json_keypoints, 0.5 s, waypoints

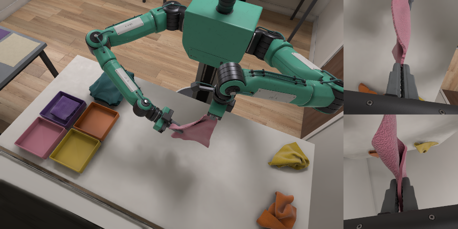R 564 21 188, -3 92 -38, -100 -3 0, 7. L 562 131 403, 0 -1 -100, -100 0 0, 3. Base. Camera 976 118 1049, -47 -17 -86, -41 91 4
{"right": {"points": [567.7, -90.4, 233.9, 578.0, 21.0, 188.4, 550.8, 20.2, 188.4]}, "left": {"points": [562.2, 132.2, 522.6, 550.9, 131.5, 402.6, 573.6, 131.5, 402.6]}, "base": [0.0, 0.0, 0.000]}

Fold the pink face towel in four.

{"right": {"points": [568.1, -91.1, 234.0, 577.5, 20.3, 188.4, 552.1, 19.5, 188.4]}, "left": {"points": [562.1, 132.0, 522.8, 550.5, 131.4, 402.8, 573.8, 131.4, 402.8]}}
